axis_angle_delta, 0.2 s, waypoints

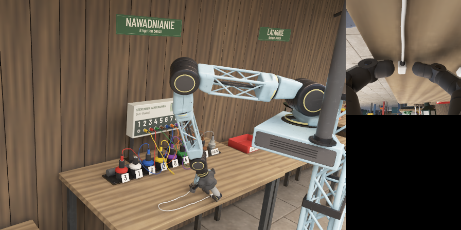R 432 -28 9, -10 -50 -86, 95 -30 7, 26, tips 0 -26 157, 30 125 157, 0 24 160, -30 125 157. Camera -219 1374 868, 53 -80 -28, -82 -57 8

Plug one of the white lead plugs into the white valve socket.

position: 0.0 0.0 0.0; gripper: 1.9; thumb: 0.0 0.4 0.0; index: 0.0 0.0 0.0; middle: 0.0 -0.4 0.0; ring: 0.0 0.1 -0.1
